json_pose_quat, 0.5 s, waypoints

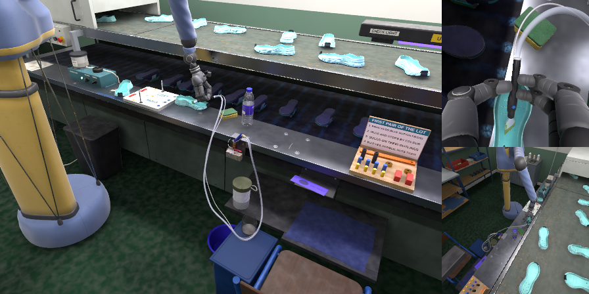R 232 -964 814, -12 -38 -92, -94 34 -2, 6, tips 0 -17 158, 15 12 159, -15 12 160. Base. Camera -1419 -1101 1562, 83 3 -55, 4 -100 1
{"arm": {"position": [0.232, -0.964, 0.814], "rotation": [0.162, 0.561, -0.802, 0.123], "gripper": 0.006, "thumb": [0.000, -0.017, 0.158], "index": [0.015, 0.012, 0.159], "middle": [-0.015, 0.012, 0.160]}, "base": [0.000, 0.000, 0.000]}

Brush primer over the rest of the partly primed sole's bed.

{"arm": {"position": [0.232, -0.964, 0.810], "rotation": [0.161, 0.562, -0.802, 0.124], "gripper": 0.000, "thumb": [0.000, 0.001, 0.147], "index": [0.015, -0.003, 0.149], "middle": [-0.015, -0.001, 0.153]}}
